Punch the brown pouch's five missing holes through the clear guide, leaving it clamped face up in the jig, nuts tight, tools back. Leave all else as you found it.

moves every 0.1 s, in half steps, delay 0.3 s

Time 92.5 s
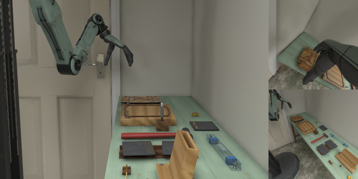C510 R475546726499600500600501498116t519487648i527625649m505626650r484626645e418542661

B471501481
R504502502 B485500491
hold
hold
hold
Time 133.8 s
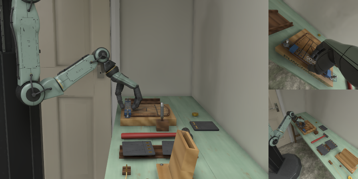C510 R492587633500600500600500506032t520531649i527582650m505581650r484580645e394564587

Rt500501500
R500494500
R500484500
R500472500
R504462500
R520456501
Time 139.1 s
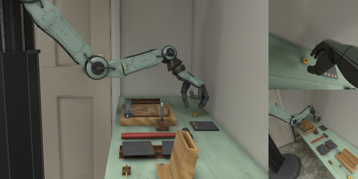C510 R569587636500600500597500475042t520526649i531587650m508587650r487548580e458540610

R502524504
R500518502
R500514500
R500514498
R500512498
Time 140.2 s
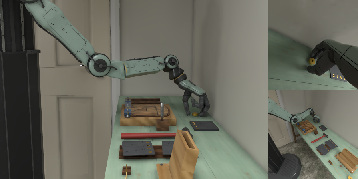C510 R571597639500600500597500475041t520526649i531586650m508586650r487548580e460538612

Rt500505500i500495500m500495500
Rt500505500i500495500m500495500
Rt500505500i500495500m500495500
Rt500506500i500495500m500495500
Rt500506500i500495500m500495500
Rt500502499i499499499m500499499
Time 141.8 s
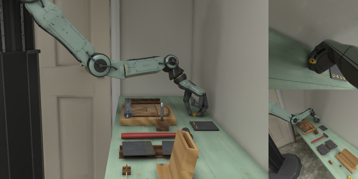C510 R571597639500600500597500475021t520535648i531575650m508575650r487548574e460538612

R498470500r500501497
R490456503500496500500
R477450509500490500500i499493498r500501498
R459458513500480500500t501513497m500494498r500502499
R441470518500470500500t501515496i499492498m500493498
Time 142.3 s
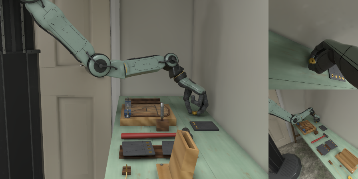C510 R571595639500600500597500475021t520535648i531576650m508575650r487549570e460538612

R424480525500464502500
R412484530500460502500i498491498m500493497
R402486534500454500500
R393484535500448502500
R387484537500446502500
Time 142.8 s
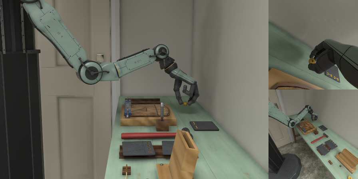C510 R560584643501600500600499493021t520535648i531575650m508575650r486552567e449546609

R385484539500446502500
R385484539500444502500
R385484539500444504500
R385484539502446504500
R389484539502446502500
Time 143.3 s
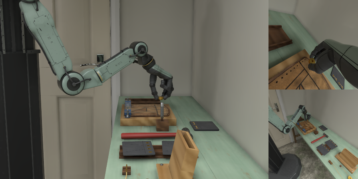C510 R528579653501600499590499544021t520535648i531575650m508574650r486552567e430557603

R404488534500452502500
R422494527500462504500
R453508517500478504500
R482520507
R496514502502498502500
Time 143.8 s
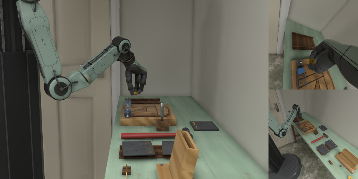C510 R500575662502600500561499579021t520535648i531575650m508574650r486552567e418561600

R500504500502498502500
Rt500513497i499493498m500495498
R500500500t499511498i499494498m500496499
R500502500
R500506500t500511497
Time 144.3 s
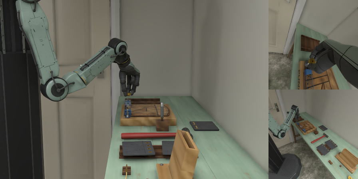C510 R491577665500600500549500587021t520535648i531575650m508574650r486552567e416561599

R500512502m500495498
R500512502
R500508500
R500504500
R500504502
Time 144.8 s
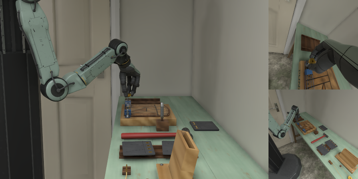C510 R492579665500600500549500587021t518535649i531575650m508575650r486552567e415561599

Rt502512497
R498502500
R498500498
R500500496t501511497
hold
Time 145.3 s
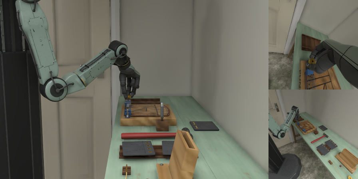C510 R491580666500600500549500587021t519535649i531575650m508575650r486552567e415562599

R504500498
R504500500
R504500502
R502500504t501513497i499493498m500494498
R500500506t501514497i499492498
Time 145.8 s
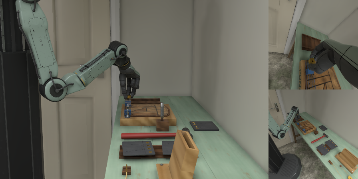C510 R492580665500600500549500587021t519535648i531575650m508575650r486552567e415562598

R498500504t501516496m499494497
R496500500
R498504498
R502508498t501512497i499495498m500496499
R502508498
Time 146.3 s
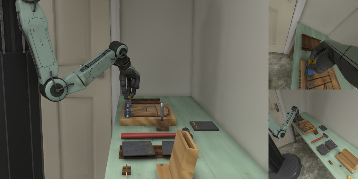C510 R492580666500600500549500587021t519534649i531574650m508574650r486552567e415562599

R502506500
R502504500i499494498
Rt501514496i499493498m500495498
Rt501516496
Ri499492498
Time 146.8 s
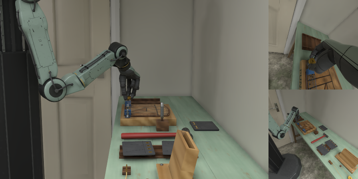C510 R491582665500600500549500587021t519535649i531575650m508574650r486552567e414562598

R500500500m500495498
hold
hold
hold
R500500500
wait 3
Rt501515496
Rt500507498i499496499m500497499
Rt500499500i500501500m500500501
Rm500501500
Ri500501500
Rt500499500i500501500m500501499
Ri500502500m500502500
Rt500495500i500506500m500507500r500499501
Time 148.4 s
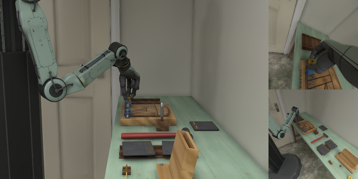C510 R491582665500600500549500587024t520533649i531576650m508575650r486552567e414562598

Rt500493500i500509500m500510500r500498505
Rt500495500r500497508
Rr500497508
Ri499501500r500499506
Rr500500504
R497500516
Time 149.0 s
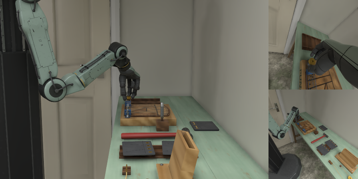C510 R491582665500600500549500587040t519526649i531585650m508585650r487549574e414562598

R491502540
R497502552r500500501
R515502549t500502500
R534500532t500506499
R548500509t497508499
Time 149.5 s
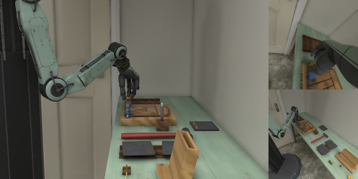C510 R490582671500600500549500587044t519523649i530586650m508586650r487549579e415562599

R547500485
R535500460t491501499
R509502451t491496500
R481502453t494493501
R462502471t497492501
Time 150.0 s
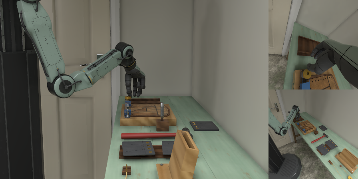C510 R499582675500600500549500587033t523534648i530586650m508586650r487549580e422559604

R454500495t501493501
R461500519t503495501
R475500538t506498501
R497500544t507502500
R523500542t507507500
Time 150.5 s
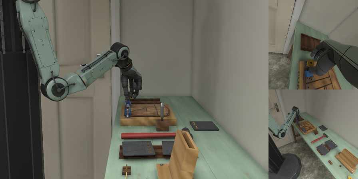C510 R493582668500600500549500587043t512524648i530586650m508586650r487549580e416561599

R542500525t503510499
R550500499t498512499
R542498475t493511499
R527500456t491504500
R499502450t489496500
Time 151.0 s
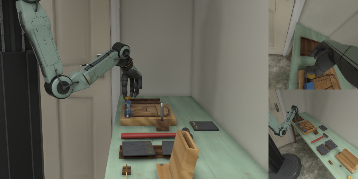C510 R494582677499600500549501587047t527520649i530586650m508586650r487549580e419560604

R473502458t492491501
R455502481t496488502
R451502507t501489502
R464502530t505493501
R487500545t507498501
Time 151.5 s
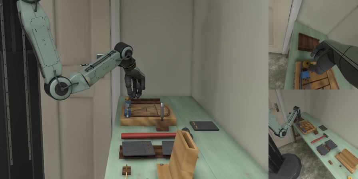C510 R497582667500600500549500587034t514533647i530586650m508586650r487549580e419560601

R511500545t507503500
R534500534t505508500
R547500511t501511499
R549500485t496510499
R536498464t492510499
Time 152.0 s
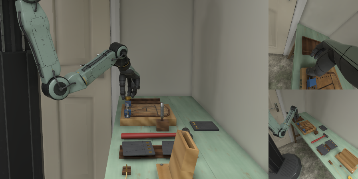C510 R492582675500600500549500587051t523516650i530586650m508586650r487549580e417561602

R515500451t489501500
R487504453t488494501
R460504467t491489501
R451502491t495487502
R453500519t502489501
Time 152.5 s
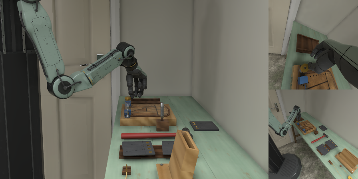C510 R500582670500600500549500587028t521539647i530586650m508586650r487549580e421560603

R473500538t505494501
R499502550t508499501
R523500544t507504501
R544500527t504509500
R552500499t499512499
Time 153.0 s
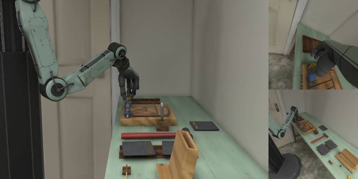C510 R490582672500600500549500587050t514517649i530586650m508586650r487549580e415561600

R550498471t493513498
R531500452t491508499
R508502442t485501500
R475506448t485492502
R450506463t482481504
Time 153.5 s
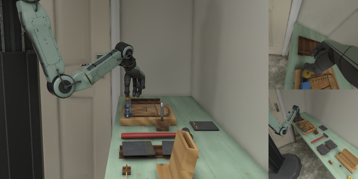C510 R499582674500600500550500587033t531534647i530586650m508586650r487549580e422559604

R452502471t481468507
R472500474t487455509
Rt490445511
R486498475t490437510
R486498475t492430509
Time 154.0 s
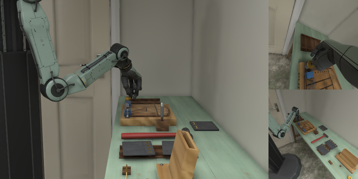C510 R493583669501600501549499587004t516564637i530586650m508586650r487549580e415562599

R493498486t494429508
R508498503t497429507
R519502517t501434505
R524506526t502442503
R521500519t502453500
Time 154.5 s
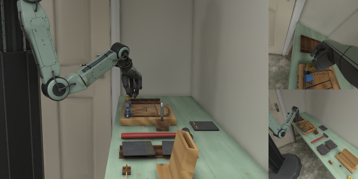C510 R494582671501600501548498588015t515553642i530586650m508586650r487549580e416561600

R508486503t503465499
R489478479t502474498
R471484456t501482498
R463494447t499509500
R465500450t498525501
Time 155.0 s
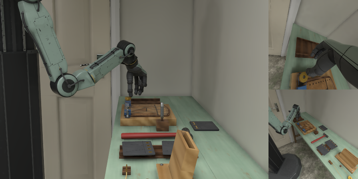C510 R500579678500600500549500587054t521513649i530586650m508586650r487549580e424558606

R474502462t498524501
Rt499515500
R498500496
hold
hold
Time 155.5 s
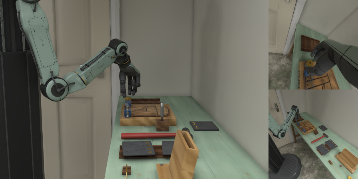C510 R491578666500600500549499587045t519522649i530586650m508586650r487549580e416561599

R502518498t500503500i500498500m500498500
R502534498498500500500t501505499i500497500r500500499
R500524498t500501500i500499500m500499500r500499500
R500506500t500503500i500497500m500497500r500500501
Rt500504500i500495500m500496500r500500501
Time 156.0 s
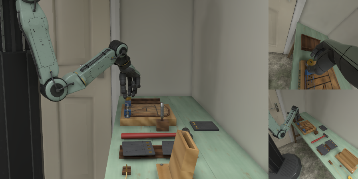C510 R492579665500600500549500587040t519526649i530585650m508586650r487549580e415562599

Rt500505500m500496500
Rt500505500i500495500m500496500
Rt500504500i500495500m500496500
Rt500499500i500495500m500496500
Ri500499500m500496500
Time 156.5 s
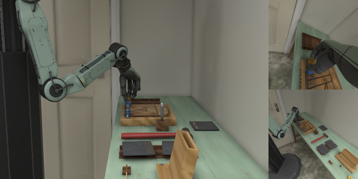C510 R492583665500600499549501587028t520533649i530579650m508580650r487548580e414562598

Rm500496500
Rm500496500
Rm500496500
Rt501509498i500495499m500497499r500500499
Rt502520495i499490497m500493496r500500496
Rt502527491i498486495m500489494
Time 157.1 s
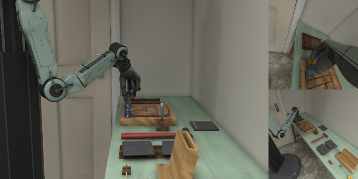C510 R492582665500600499549501587024t520532649i531577650m508574650r487548580e414562598

Rt502524492i498488496r500500496
R500500500500504500500i498487496r500500497
R500498500500530500500m499489496r500500497
R500498500500558500500r500500497
R500500500500568498500t504524493r500501497
R500500500500568498500t508527491i498487496m499486494r500501497
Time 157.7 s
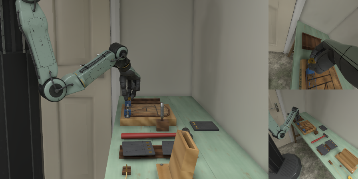C510 R492583665500600499550501587019t519536648i531575650m508572649r487548575e414562598

R500500498500568500500t511531489i497487495m499484492r500501497
R502500498500564500500t513534487i497486494m499482491r500501497
R500498500500538498500t514534487
R500498502t516534487i497485494m499485493r500501498
R500498502498502500500t518533488r500502499
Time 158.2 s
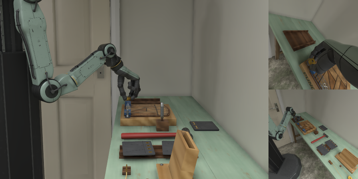C510 R492583665500600500590500543018t512536648i531572649m508574650r487550570e408563598

hold
Rt519533487i496484494
Rt514524493i497489496m499489495
Rt504507499i499497499m500497499
Rt499500500i500501500m500501500
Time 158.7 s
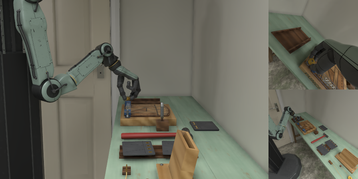C510 R492583665500600499596500528017t511537647i532572649m509572649r487552567e408563599

Rt500499500r500499500
Ri500501500
R500500500t501500500i500501500m500500499
Rt502498500i500503500m500503500
Rt505494500i500508500m500509500r500499504
Rt508494500i498508500m500510500r500497507
Rt507497501i498504501m499505501r500497508
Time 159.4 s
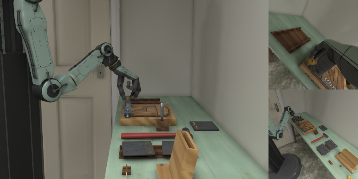C510 R492583665500600499596500528022t510534648i533575649m509574649r487551567e408563599

R500500500500494500500t504500501r500499507
R500500500500468502500r500500505
R500500500500444502500t501502500m500499500
R500500498502434500500r500500502
R500500498502432500500
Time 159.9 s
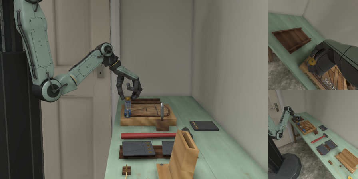C510 R492583666500600499594500533035t518529649i531582650m508583650r487548577e408563599

R500500498500430500500
R500498500500438500500
R502498500502466500500
hold
hold
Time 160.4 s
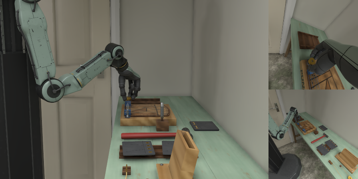C510 R492583665501600499556500583033t519530648i531582650m508582650r487548580e411562597

Rt500502501i500496500m500497500
Rt500504501i500494500m500494500
R500500500t500505500i500494500
Rt500507500i500493500m500494500
Rt500502499i500498499m500494499
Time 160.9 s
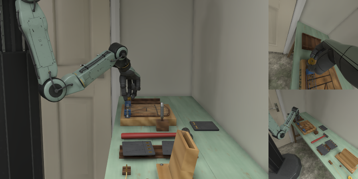C510 R492582665500600500549500587032t519530649i531581650m508582650r487548580e414562598

Rm500494499
Rt501505499i499495499m500499500
Rt502519495i498489497m500494497r500500498
Rt503528492i498484496m499490495r500500496
Rt503528491m499489495
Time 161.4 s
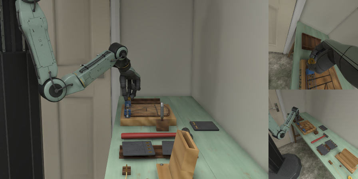C510 R492582665500600500549500587023t519533649i531576650m508573650r487548580e414562598

R500500500500508500500i497485495r500500496
R500500500500536500500r500500497
R500500500498560500500r500500497
R500500500498568500500t506530490i497484495m500488495r500501497
R502500500500570500500t509528491i497485495r500501497
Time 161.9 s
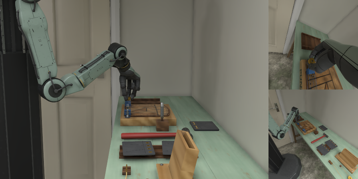C510 R492583665500600500554500584019t518536649i532574651m507572649r487548575e413562598

R502500498500570498500t513531489i497485494m499485493r500501497
R500500498500558498500t516534487i497485494m499483492r500501497
R500498500500530500500t517536486i496484494m499484492
R500498502498510500500t519535486i495483493r500501498
Rt520534487r500502499
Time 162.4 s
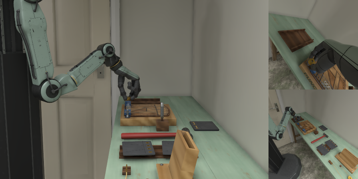C510 R492583665500600500594500535015t510538648i532572650m508571649r487550570e408563598

hold
Rt514521494i497489496m500491496r500501500
Rt502504499i500498499m500498499r500499500
Rt500500499i501500500m500501500
Rt500499500i500501500
Rm500501500
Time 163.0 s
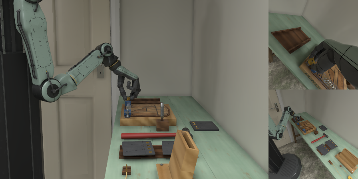C510 R492583665500600500596500528014t509538647i532572650m508571649r487552568e408563599

Rt501500500i499501500
Rt502497500i500504500m500504500
Rt507493501i500509500m500509500r500498505
Rt511489501i499512500m500514500r500499506
Rt511491501i499508500m500509500r500500508
Rt505497501r500499507
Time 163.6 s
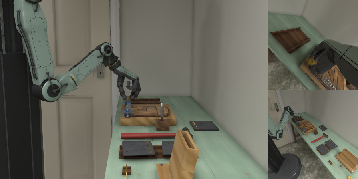C510 R492582665500600500596500527020t507536647i532574650m508574649r487551568e408563599

hold
R500498498t500502500r500499503
R500490498
R500480500r500500501
R500470500
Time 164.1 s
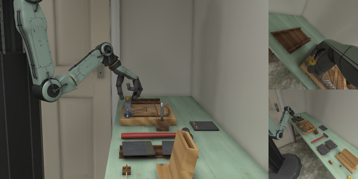C510 R492582665500600499596500527042t519525649i531586650m508586649r487549578e408563599

R501468490t500498500i500502500m500502500
R501482460500504502500
R501496428500510502500
R500500402500512500500
R502500384500514500500
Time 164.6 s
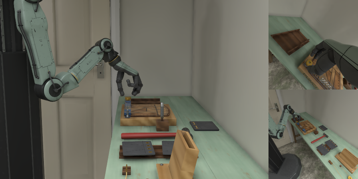C510 R492577664500600500596500527041t519526649i531586650m508587649r487548580e410562601

R502500378500516500500
R502502380498516500500
R501502386498516500500
R501502392498514500500
R501500398498514500500
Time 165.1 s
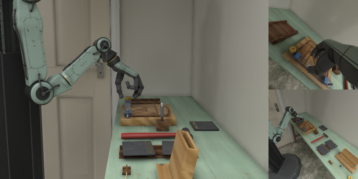C510 R492576637500600501599500515044t519525649i531588650m508588649r487548580e400564590

R502500402498514500500
R502502406498512500500
R502502408498512500500
R502500410496512500500
R502500410496512500500
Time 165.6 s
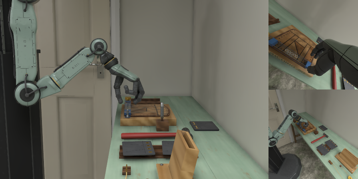C510 R493576607500600501600500502044t519525649i531588650m508588649r487548580e391564587

R502500408498512500500
R502500406498512500500
R502500406498512500500
R502500402498514500500
R503500398498514500500
